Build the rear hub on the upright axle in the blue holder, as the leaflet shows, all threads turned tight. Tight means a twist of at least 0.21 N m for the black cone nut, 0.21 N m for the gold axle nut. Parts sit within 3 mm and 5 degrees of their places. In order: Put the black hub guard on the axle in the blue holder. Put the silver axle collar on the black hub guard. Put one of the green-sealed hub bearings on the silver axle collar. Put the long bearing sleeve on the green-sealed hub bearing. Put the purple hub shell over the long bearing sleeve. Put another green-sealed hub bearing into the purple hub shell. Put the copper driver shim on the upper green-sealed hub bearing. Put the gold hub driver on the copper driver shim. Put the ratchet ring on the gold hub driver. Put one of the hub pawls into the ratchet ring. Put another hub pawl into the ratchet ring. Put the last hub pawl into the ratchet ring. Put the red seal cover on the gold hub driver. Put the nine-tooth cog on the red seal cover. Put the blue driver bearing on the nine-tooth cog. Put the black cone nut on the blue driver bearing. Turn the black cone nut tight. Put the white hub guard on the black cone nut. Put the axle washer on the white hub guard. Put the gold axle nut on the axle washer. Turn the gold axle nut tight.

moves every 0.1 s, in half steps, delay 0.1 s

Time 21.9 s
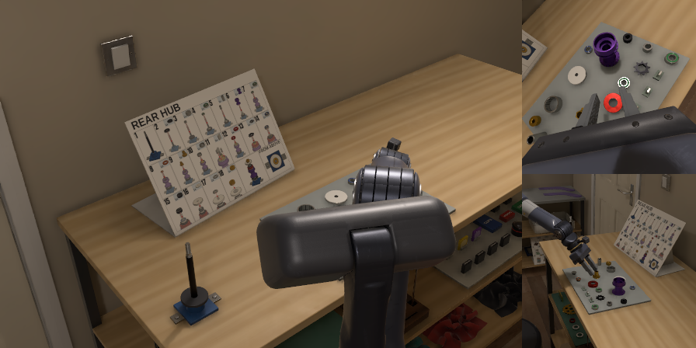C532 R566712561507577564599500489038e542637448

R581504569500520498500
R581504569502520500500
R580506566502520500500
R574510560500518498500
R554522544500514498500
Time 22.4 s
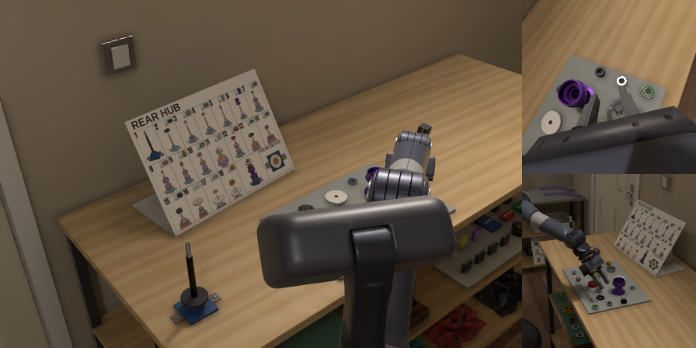C532 R588714579519577561596499472038e551652465

R528530523502508500500
R511520509
hold
hold
hold
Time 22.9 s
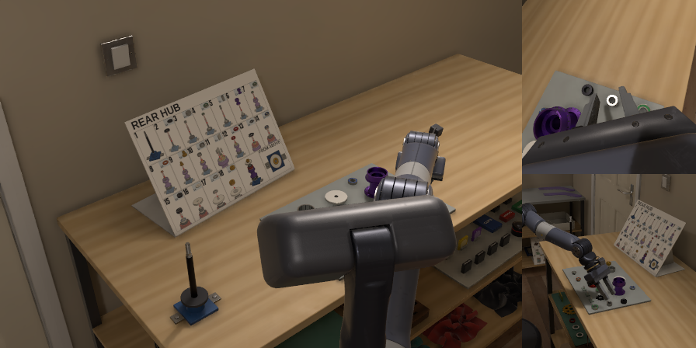C532 R592719583521576561595500468038e553657469

hold
hold
R496498496
hold
R498496498
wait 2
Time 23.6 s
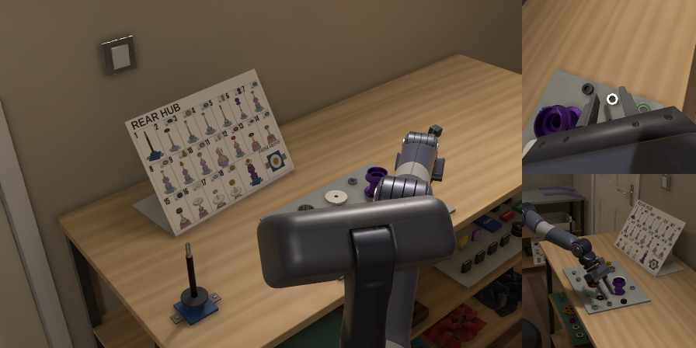C532 R591719582521576561595500468038e552656469

R500516498
R500534500
R500536500
R498528498
R498518498
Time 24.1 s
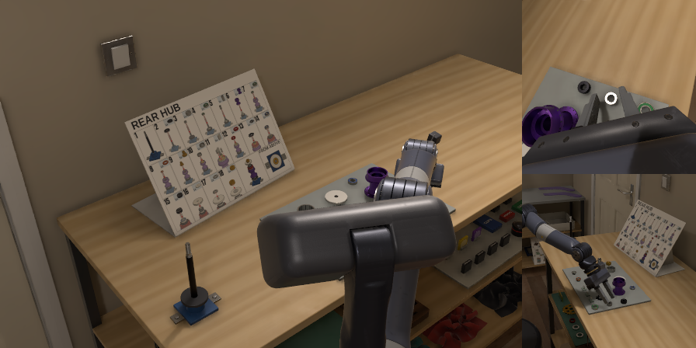C532 R592725583521576561595500468038e553658470

R498512498
hold
R500500498
R500498498500500500462
hold
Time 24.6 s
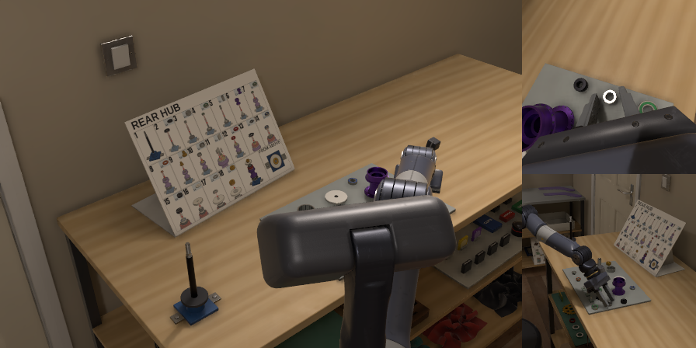C532 R591728582521576561595500468036e553659470

hold
hold
hold
hold
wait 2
R500478500
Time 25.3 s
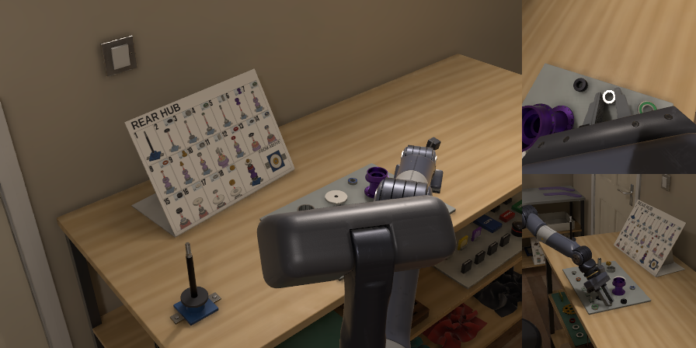C532 R591728582521576561595500468022e553659470

R494458495500498500500
R473454473500494500500
R449462450500488500500
R434476437500484500500
R425488430500480500500
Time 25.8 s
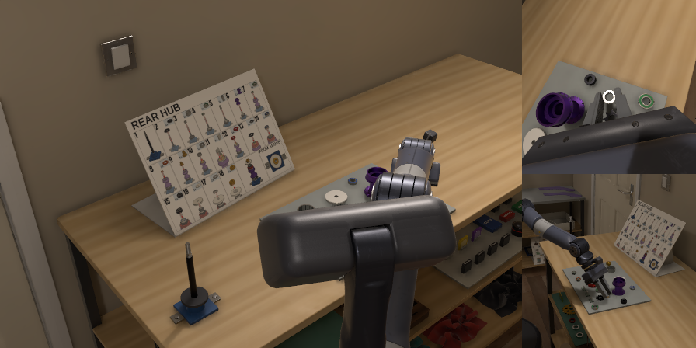C532 R582718574516576563597500476022e548647461

R423496428500480500500
R423496426500482500500
R423496426500480500500
R423496426498480500500
R423496426498480502500
